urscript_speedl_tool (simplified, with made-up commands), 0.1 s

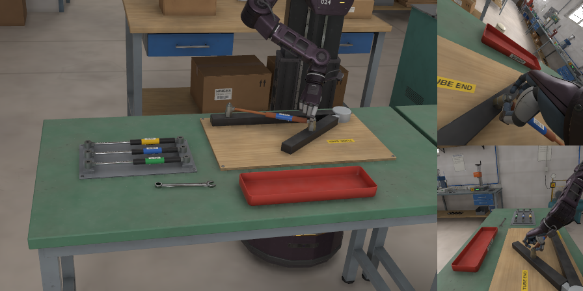R 357 776 1626, 0 100 1, -27 1 -96, 13, tips 15 22 90, 15 58 91, 6 37 59, -8 33 52, -18 33 47. Base. Camera 843, 3 48 88, 100 -6 0

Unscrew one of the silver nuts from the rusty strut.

speedl(in_tool([0.006, -0.008, 0.006, -0.03, -0.05, 2.12]), a=5)
rq_move(215)
set_thumb([0.000, 0.000, 0.000])
set_index([0.000, 0.000, 0.000])
set_middle([0.000, 0.000, 0.000])
set_ring([0.000, 0.000, 0.000])
set_little([0.000, 0.000, 0.000])
set_base([0.000, 0.000, 0.00])
